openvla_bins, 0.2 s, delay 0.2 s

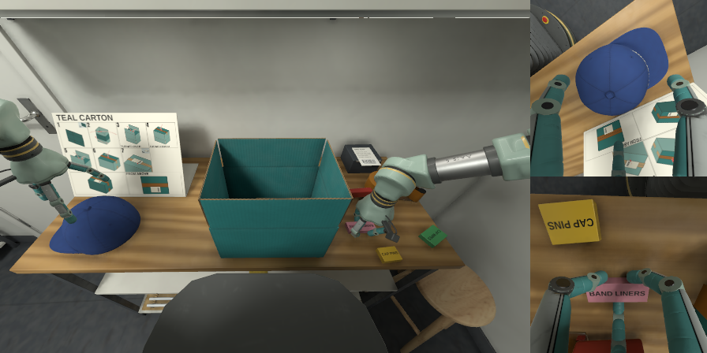R 310 169 612, 0 71 70, -88 -33 34, 39, tips 0 -26 145, 22 9 144, -28 16 146. L -528 55 527, 0 71 71, -100 0 0, 142, tips 0 82 147, 71 -41 147, -71 -41 147. Base. Head 0 45. Camera 1367, 0 -71 -71

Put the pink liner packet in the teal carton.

128 104 103 130 126 125 44 128 128 128 127 129 128 128 127 128 128 128 128 128 128 128 255 128 128 128 128 128 128 128 128 128 128 128 128 128 128
